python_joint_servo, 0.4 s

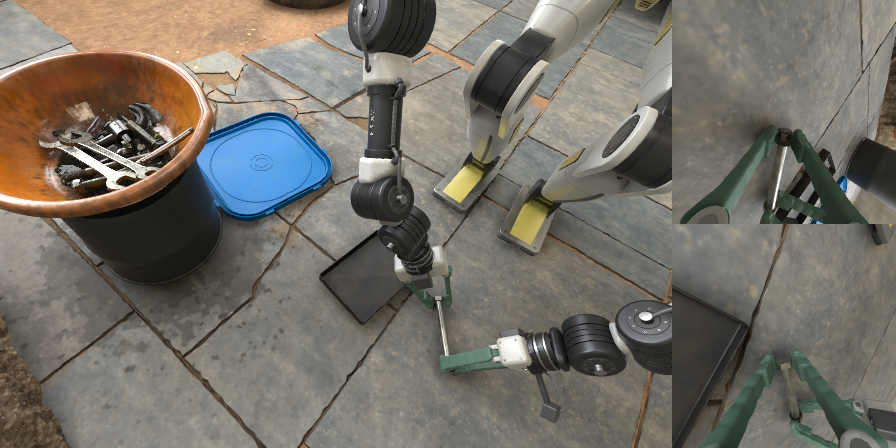R joints 65 5 -64 43 -40 -13 54, 391 14 29, -16 52 -84, -51 68 52, 25. L joints 56 20 -64 56 -4 -3 -69, 498 108 29, 39 -50 -77, 47 -61 64, 23. Torso joints 21. Camera 792 -37 747, -47 -29 -83, -62 78 8
right.servo_j([1.134, 0.089, -1.122, 0.745, -0.692, -0.224, 0.938])
right.gripper.move(0.025)
left.servo_j([0.977, 0.348, -1.126, 0.982, -0.078, -0.054, -1.212])
left.gripper.move(0.023)
torso.move(0.021)

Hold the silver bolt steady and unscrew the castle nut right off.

right.servo_j([1.141, 0.070, -1.148, 0.660, -0.628, -0.195, 0.877])
right.gripper.move(0.000)
left.servo_j([0.985, 0.320, -1.139, 0.893, -0.097, -0.076, -1.215])
left.gripper.move(0.000)
torso.move(0.020)
